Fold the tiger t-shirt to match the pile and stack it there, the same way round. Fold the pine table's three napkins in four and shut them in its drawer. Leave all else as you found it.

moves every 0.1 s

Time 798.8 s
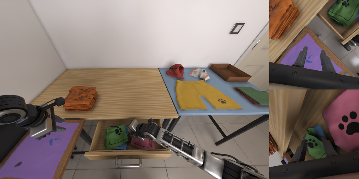C541 R490646318443573537561568460042e581598258 L417603303500596526552523418036e371533235 E500542

R489514500
R489511502
R489508502
R488503504
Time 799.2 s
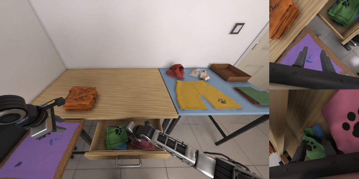C541 R485651319443573537561568460042e576599259 L417603303500596526552523418036e371533235 E500542

R488501506500501500500
R488500507
R491500506
R494500504
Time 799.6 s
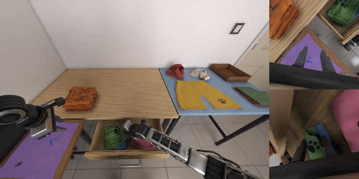C541 R480651321443573538560568459042e571600261 L417603303500596526552523418036e371533235 E500542

R496499502500501500500
R498497500
R500495499
R500493499
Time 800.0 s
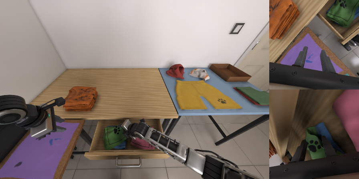C541 R479650322443573538560568459042e570600261 L417603303500596526552523418036e371533235 E500542

R500491499
R501490499
R501489498
R500489497
